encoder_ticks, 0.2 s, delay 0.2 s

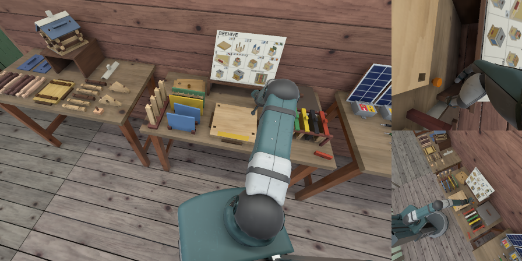R joints 28 68 74 -16 -57, 714 -371 87, 17 -67 -73, 97 25 0, 28, tips 15 17 124, 15 76 125, 6 43 74. Torso joints 689. Base. Head -9 55. Camera 12 161 870, 56 -9 -82, -16 -99 0
2367,2824,2884,1862,1394,28,15,17,124,15,76,125,6,43,74,689,0,0,2048,1945,2677

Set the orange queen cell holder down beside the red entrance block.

2364,2852,2853,1855,1377,28,15,17,124,16,76,125,6,44,74,689,0,0,2048,1945,2677
